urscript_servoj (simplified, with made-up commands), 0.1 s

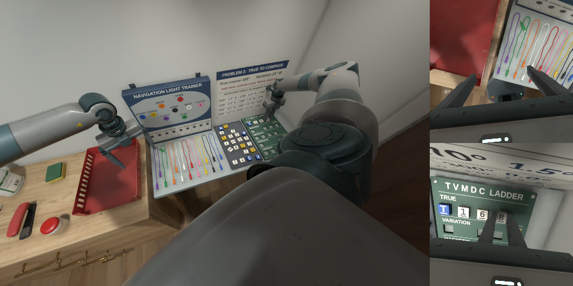R joints 53 79 -93 57 107 -54 -3, 395 -814 33, 0 0 -100, -41 -91 0, 25. L joints 86 14 -95 98 -95 84 -95, 560 -21 222, 0 0 -100, 0 -100 0, 128. Torso joints 857. Base. Camera 110 -53 751, 43 -39 -81, -67 -74 0
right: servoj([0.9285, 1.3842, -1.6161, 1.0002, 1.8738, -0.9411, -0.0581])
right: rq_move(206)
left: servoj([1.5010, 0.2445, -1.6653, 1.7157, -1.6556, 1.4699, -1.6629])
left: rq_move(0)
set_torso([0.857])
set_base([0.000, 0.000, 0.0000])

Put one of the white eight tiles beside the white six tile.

right: servoj([0.9227, 1.3779, -1.6157, 0.9900, 1.8792, -0.9368, -0.0646])
right: rq_move(255)
set_base([0.000, 0.000, 0.0005])
